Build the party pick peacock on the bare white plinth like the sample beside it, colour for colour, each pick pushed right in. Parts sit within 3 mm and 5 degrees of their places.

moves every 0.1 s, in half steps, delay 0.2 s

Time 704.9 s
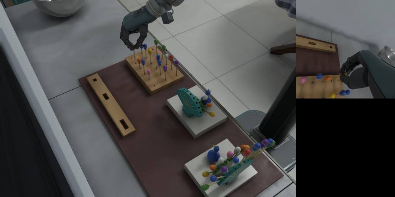C552 R490648422496600497400496502001t516540624i524555625m505558625r490541559l479540553e546585500

R512476493492514486500t499513495r499501498l500501498
R515478494490516487500m500492496
R515478494491514489500
R517482493491514489500
R517484493493514488500i498495498m499490495r500501500
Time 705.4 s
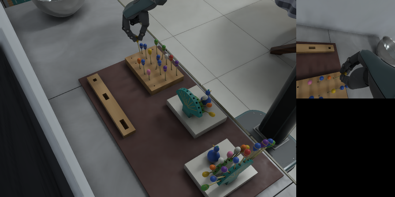C552 R493639420507599488402509516002t516540624i524555625m507559625r490542556l478542551e546581499

R518486492492514486500
R524484489488518484500
R530484488486522480500
R535486485485524478500
R537488484484526477500
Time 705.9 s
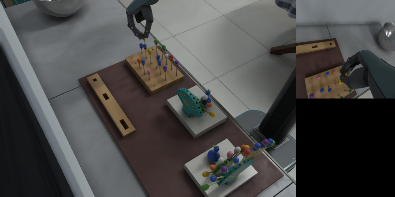C552 R499635418518596477407524529002t516540624i523555625m506559625r490543556l478542551e546580498

R537496484485524478500e501498502
R537500484486522480500e502498503
R532504484487520482500
R526508485489516485500
R522510485490514487500
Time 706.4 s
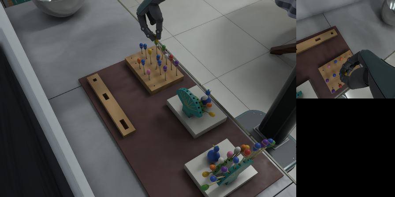C552 R508633413529587460423546543002t516540624i523555625m506559625r490543556l478542551e546580498

R525510483491514489500
R537524468489516485500
R548544447488518484500
R550556435489518485500t499513495m500489495
R546558432490514487500e480512461
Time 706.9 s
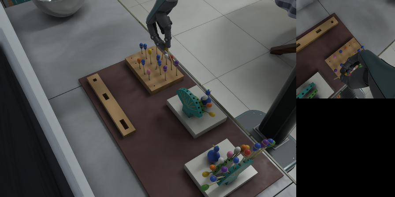C552 R516638406533578447437560549002t516540624i523555625m506559625r490543556l478542551e545582497

R539552443492510491500e483508462
R531540457494508494500t498513495i499496498m500491495
R517520477
hold
R503498501
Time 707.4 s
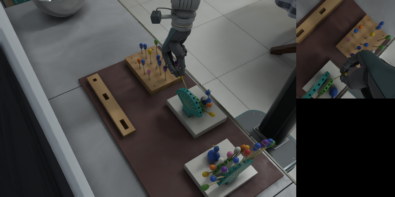C552 R526651391534571439449569551002t515540624i524555624m506559625r490543556l478542551e540585487

hold
R503498498
R506500490502498499500
R507500484502496496500
R506500487
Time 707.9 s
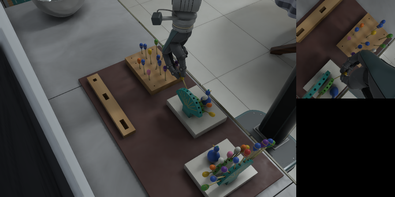C552 R526651391534571439449569551002t515540624i524555624m506559625r490543556l478542551e540585487

R505502493
R505502497
R505502497
R506502494
R506502494500498500500
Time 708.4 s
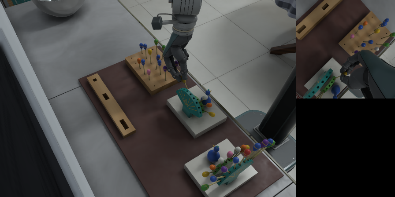C552 R527651389536571440449569551002t515540624i524555624m506559625r490543556l478542551e539585484

R506502494
R506502494497500499500
R506502494
R505500497
R505500497t499512495i499496499m499489495
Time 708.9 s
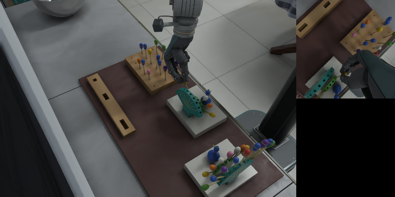C552 R528652387537570439449570550002t515540624i524555624m506559625r490543556l478542551e539586483

R505500497499500498500
R505500497
R505500497m500488494
hold
hold
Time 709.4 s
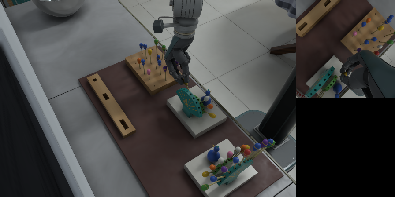C552 R528653387538570439450571550002t515540624i524555625m505559625r490543556l478542551e538586483

hold
R504504495498502501500
R504510491496502500500
R505508493496502500500
hold
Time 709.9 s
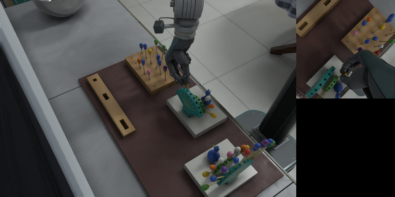C552 R529653386537569438450571549002t515540624i524554624m505558624r490543556l478542551e538586483

R505502497
R504502495
R504502495
R506502494
hold
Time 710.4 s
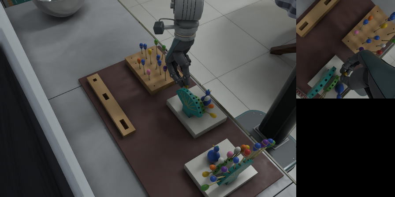C552 R529654386536568437450572549002t515540624i524554624m505558624r490543556l478542551e538587483

R506504494
R508504493m500490496
hold
R508504493
hold
R509506492
